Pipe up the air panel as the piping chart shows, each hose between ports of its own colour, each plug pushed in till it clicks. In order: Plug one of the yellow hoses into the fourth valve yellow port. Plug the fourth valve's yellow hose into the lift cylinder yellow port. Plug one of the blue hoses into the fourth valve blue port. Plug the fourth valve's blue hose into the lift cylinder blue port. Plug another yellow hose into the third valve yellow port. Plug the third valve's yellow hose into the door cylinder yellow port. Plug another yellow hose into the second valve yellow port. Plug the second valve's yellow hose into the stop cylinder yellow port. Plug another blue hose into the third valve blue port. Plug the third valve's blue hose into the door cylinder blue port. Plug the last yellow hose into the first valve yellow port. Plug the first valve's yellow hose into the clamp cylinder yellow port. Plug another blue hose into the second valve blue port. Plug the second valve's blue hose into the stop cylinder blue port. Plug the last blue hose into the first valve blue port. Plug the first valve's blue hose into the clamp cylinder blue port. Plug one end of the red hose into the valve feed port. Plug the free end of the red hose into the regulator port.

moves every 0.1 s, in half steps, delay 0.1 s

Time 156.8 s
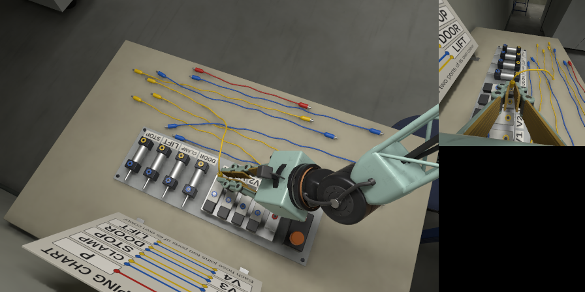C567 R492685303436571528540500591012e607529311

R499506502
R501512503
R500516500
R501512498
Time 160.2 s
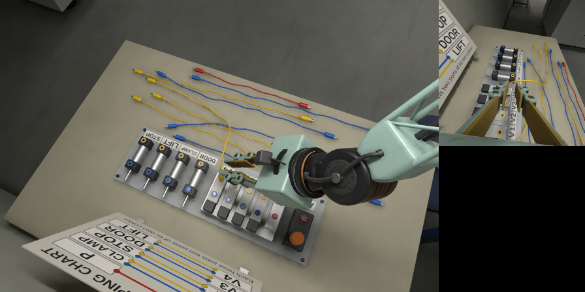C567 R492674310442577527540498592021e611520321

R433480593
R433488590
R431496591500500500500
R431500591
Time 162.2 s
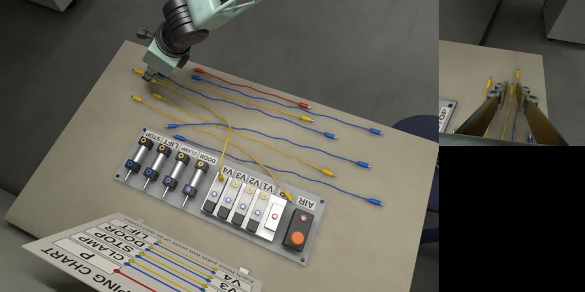C567 R427697396449583523540500592027e573568375

R499510502
hold
hold
hold
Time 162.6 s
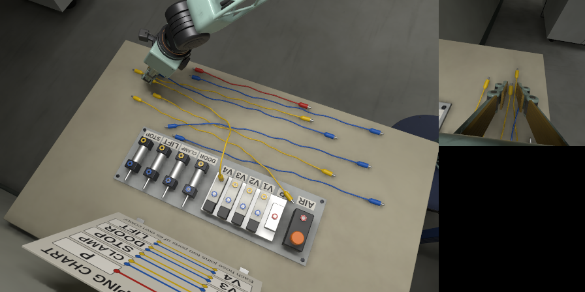C567 R427698396447582523540500592027e573568375

hold
R501512498500500500493
R501524498
R501528498
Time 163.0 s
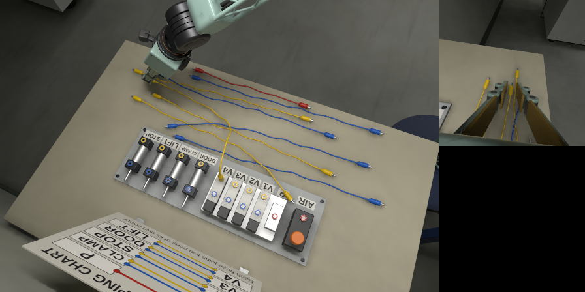C567 R427700396447582523540500592023e572569375

R500520500
R500510500
R500508500
hold
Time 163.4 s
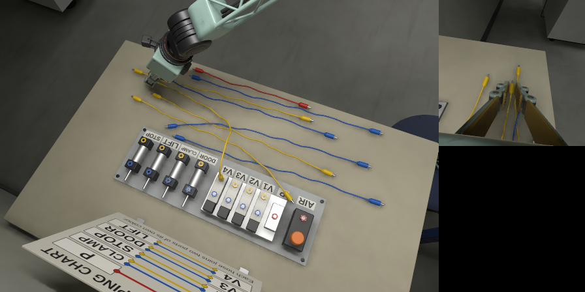C567 R427703396447582523540500592020e572571375

hold
hold
R500504500500500500480
hold
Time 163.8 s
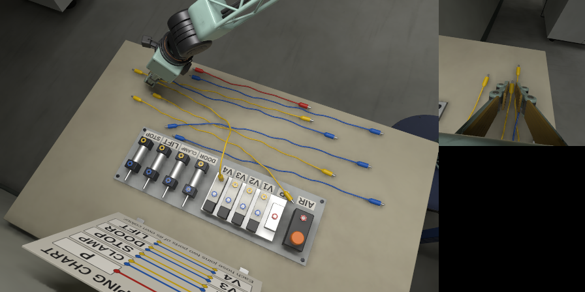C567 R427703396447582523540500592020e572571375

hold
hold
hold
hold
R502482494495504497500
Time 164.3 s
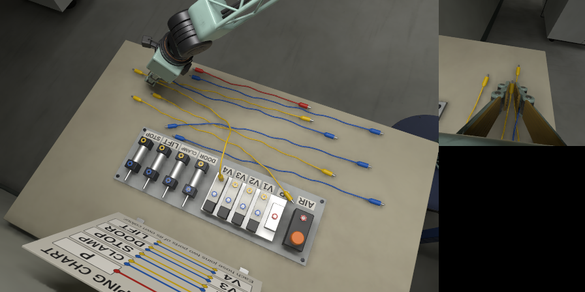C567 R427703396447582523540500592012e572571374

R503462488491510496500
R507444474483518494500
R508444462475524491500
R512450453472526489500
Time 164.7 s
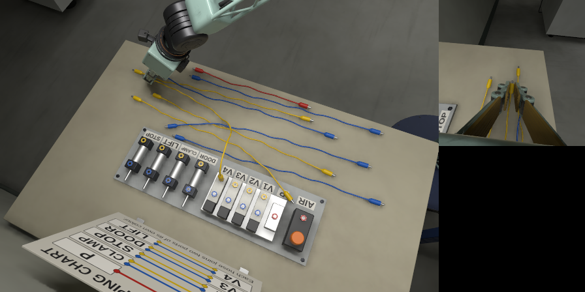C567 R428697393450584521546505588012e573567374

R514460449470524488500
R514466445467522488500
R514468442467520488500
R517470437465518487500
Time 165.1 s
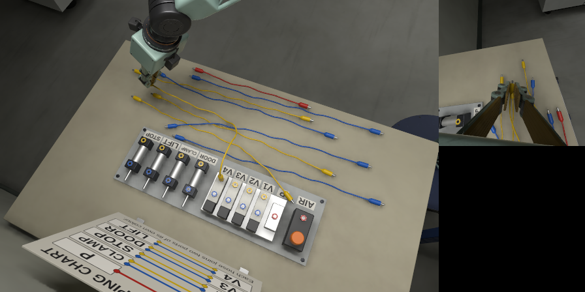C567 R431686381461591510565520574012e574565372

R517474433464518486500
R518476431464518486500
R518478428464518486500
R521482428464516486500
